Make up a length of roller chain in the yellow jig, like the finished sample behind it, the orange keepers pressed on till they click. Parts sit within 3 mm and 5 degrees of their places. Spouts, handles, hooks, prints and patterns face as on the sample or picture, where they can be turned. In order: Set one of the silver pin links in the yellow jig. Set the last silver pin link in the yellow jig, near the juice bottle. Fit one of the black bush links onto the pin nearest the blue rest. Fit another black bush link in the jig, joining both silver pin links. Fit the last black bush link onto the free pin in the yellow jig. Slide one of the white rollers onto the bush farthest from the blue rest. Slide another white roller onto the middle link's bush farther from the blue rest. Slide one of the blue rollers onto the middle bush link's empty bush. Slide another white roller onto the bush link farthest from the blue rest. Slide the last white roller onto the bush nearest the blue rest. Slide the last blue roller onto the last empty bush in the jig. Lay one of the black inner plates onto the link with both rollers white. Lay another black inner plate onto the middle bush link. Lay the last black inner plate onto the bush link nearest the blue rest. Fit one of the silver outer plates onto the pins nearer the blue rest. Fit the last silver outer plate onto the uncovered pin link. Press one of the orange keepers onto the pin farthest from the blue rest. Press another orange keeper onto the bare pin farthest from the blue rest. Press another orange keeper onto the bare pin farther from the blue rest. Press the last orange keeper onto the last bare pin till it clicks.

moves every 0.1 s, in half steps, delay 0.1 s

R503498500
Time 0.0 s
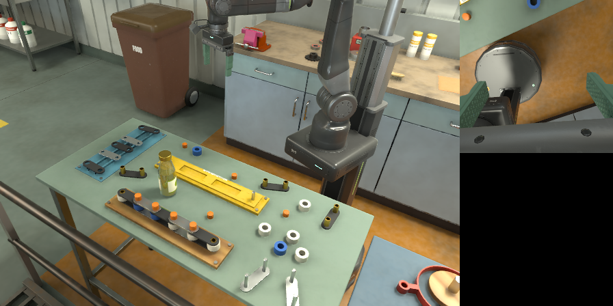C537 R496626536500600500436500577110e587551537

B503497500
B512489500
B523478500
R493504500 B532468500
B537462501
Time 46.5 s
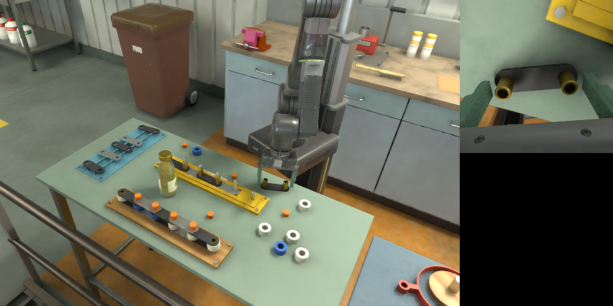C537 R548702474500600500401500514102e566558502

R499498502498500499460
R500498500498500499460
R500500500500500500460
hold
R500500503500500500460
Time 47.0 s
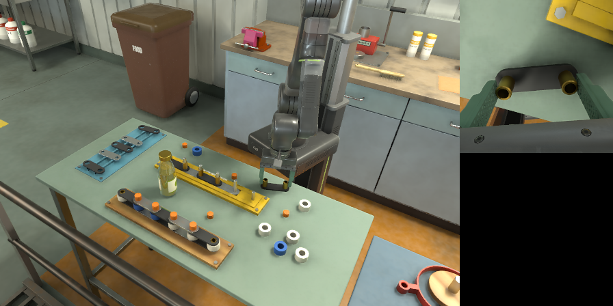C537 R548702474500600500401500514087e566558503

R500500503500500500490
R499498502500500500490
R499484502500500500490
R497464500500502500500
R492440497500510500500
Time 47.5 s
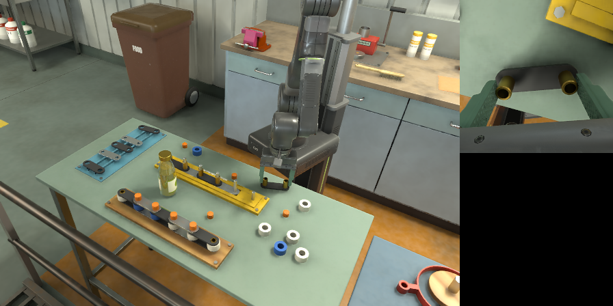C537 R548699474500600500401500514087e566556507

R486422492500520500500
R469420485500524500500
R451430476500526500500
R435454467500526500500
R425476460500526500500
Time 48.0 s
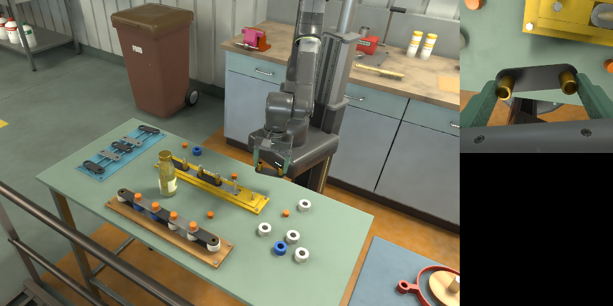C537 R540681470500600500406500533087e565551523

R420496456499526502500
R424506461499524502500
R446514472499516502500
R467518483499510502500
R485512494
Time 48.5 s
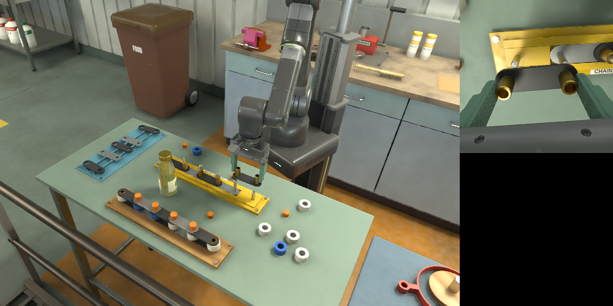C537 R521682460500600500414500552087e557555512

R497504500500502500500
hold
hold
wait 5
R502502501
R502506501
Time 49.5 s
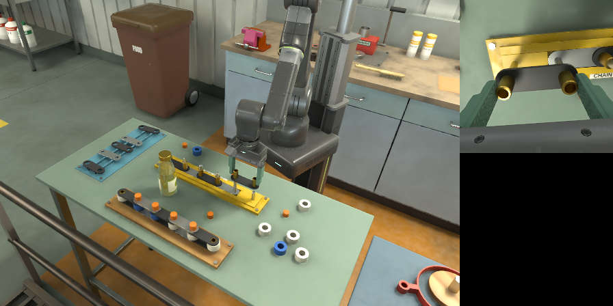C537 R520683459500600500415500553087e556556510

R500510503
R500514503
R500522503
R502528501
R500530500
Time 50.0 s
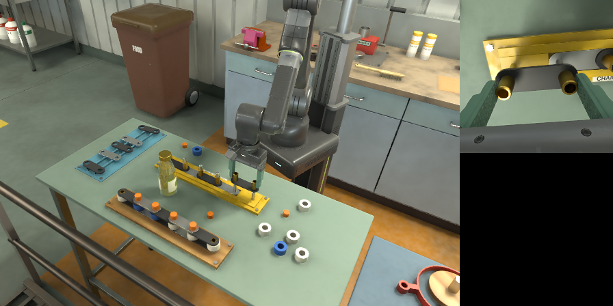C537 R521687460500600500415500553087e555557507

R499528502
R500530503
R502528501
R502520501
R500512503
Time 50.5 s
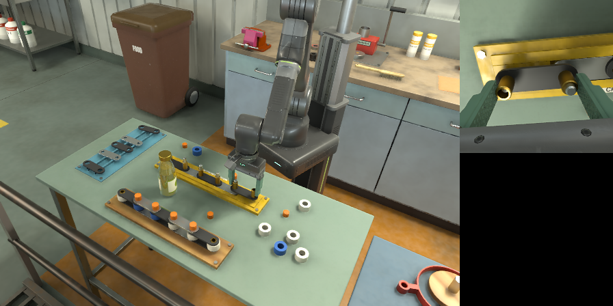C537 R521696459500600500415500553087e552560500

hold
hold
R502498501
hold
R502498501500500500511
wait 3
